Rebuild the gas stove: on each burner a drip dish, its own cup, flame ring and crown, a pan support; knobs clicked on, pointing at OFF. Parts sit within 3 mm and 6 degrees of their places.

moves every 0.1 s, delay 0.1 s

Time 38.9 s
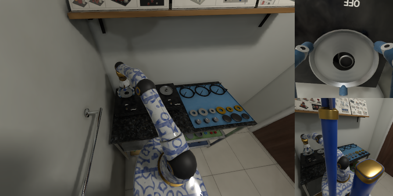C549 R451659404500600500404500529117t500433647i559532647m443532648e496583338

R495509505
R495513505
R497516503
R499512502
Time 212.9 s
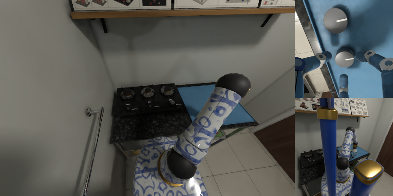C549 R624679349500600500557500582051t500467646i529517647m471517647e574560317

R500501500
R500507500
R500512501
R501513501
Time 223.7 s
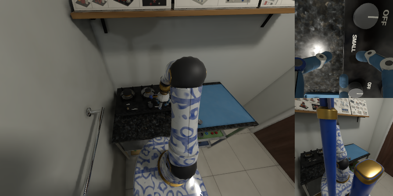C549 R533659367499600500526500597050t500467646i529517647m471517646e528540308

R563509481500474499500
R563509482500474499500
R563508482500474499500
R563509482499474499500
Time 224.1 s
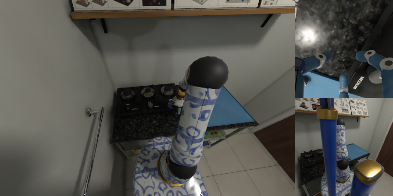C549 R560663359499600500487500599051t500466646i529517647m471517646e541540307

R563509482499475499500
R562510482500475499500
R562512482500474499500
R560515483500475499500
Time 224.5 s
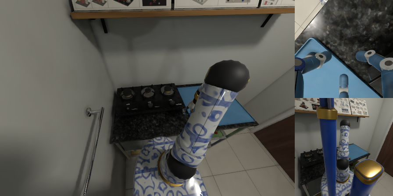C549 R588668352499600500451500587051t500466646i529517647m471517646e556544307

R551519486500479499500
R539521489500485499500
R523520494500492499500
R509517498
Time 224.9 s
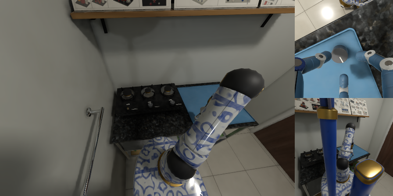C549 R605676347499600500432500573051t500466646i529517647m471517646e569550309

R501510500
hold
hold
R500500500
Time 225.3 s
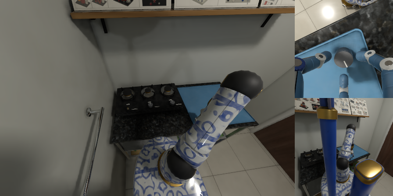C549 R606679347500600500432500573051t500466646i529517647m471517646e571552310

R500501500
R500506500
R500512500
R501513500
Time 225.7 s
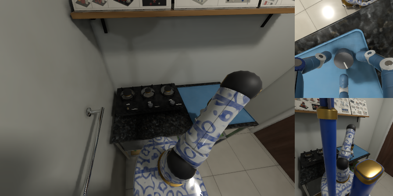C549 R606682347500600500432500573051t500466646i529517647m471517646e572553311

R500510500t500502501i497498500m502499501
R500506500t500508501i492496500m506496501
Rt500512500i489494500m510494500
Ri493496500m508495500
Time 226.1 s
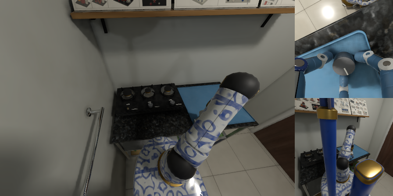C549 R606685347500600500432500573038t500473647i523514647m476514647e573555312

R500500500t500509496i489493495m511494495
Rt500519490i476485485m525486485
Rt500529483i464479473m536479473
Rt500530483i464479472m536479473
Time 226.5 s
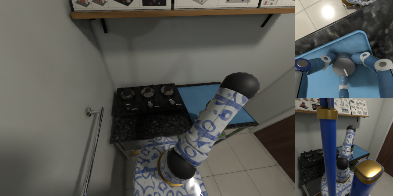C549 R606685347500600500432500573033t500476646i521512646m478512646e573555312

R500498500
R499491500i465479473
R496482500
R485473502
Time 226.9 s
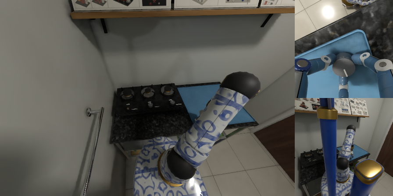C549 R605681347500600500432500573032t500476646i520512646m478512646e571553311

R472468505
R458471508
R447477510
R442483511
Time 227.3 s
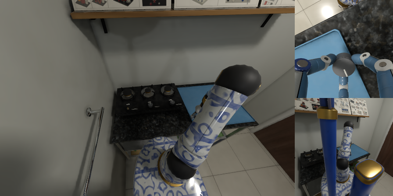C549 R588669350500600500432500573032t500476646i520512646m478512646e558543306

R440487511
R440490511500499501500
R439491511m537481474
R439492511
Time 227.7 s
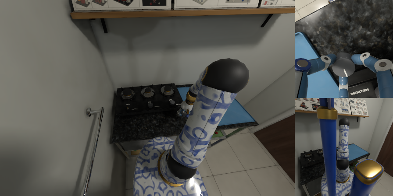C549 R562664354500600500432500573032t500476646i520512646m478512646e545539303

R439492511
R440491511
R440491511
R440491512
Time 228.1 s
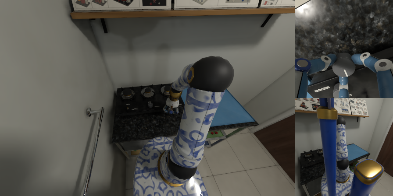C549 R535660359500600500432501573032t500477646i520512646m478512646e535537303

R440491512501499501500
R439491511
R440491511
R440491512
